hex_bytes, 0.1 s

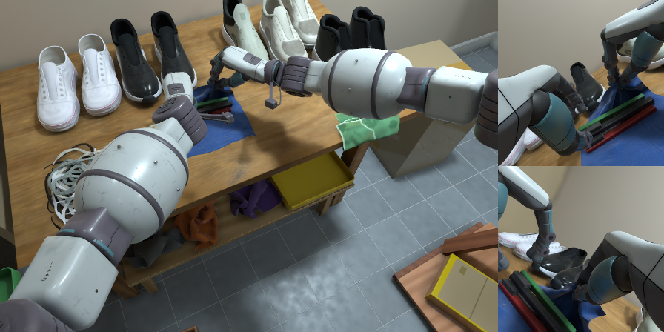R -85 651 725, -61 76 23, -62 -64 45, 0, tips 21 47 155, 30 62 155, 6 60 155. L -163 649 626, -12 91 39, 27 41 -87, 36, tips 21 -30 153, 30 -86 154, 5 -87 154. Base. Camera 1495, 1 83 56, 100 -1 0

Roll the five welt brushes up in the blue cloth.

82E7E07D97EA7CF81BFFF8008008008008008008008008007FB8097F383E838809B15800800800800800800800800800800800800
